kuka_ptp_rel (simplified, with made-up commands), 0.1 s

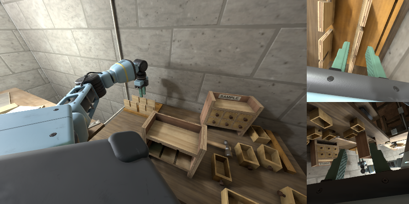R joints 97 70 -46 85 130 -102 -67, 467 -378 1097, -6 74 -66, -100 -8 0, 44. L joints 107 74 -72 65 84 -96 -70, 478 649 950, 1 0 -100, 86 51 1, 32. Torso joints 407. Base. Head 55 35. Camera 164 72 1330, 48 67 -57, 82 -58 0

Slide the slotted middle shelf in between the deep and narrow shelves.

R: PTP_REL {A1 0.08, A2 0.02, A3 0.04, A4 -0.01, A5 0.03, A6 -0.05, A7 0.03}
L: PTP_REL {A1 0.25, A2 0.21, A3 -2.41, A4 0.24, A5 1.05, A6 1.94, A7 0.21}
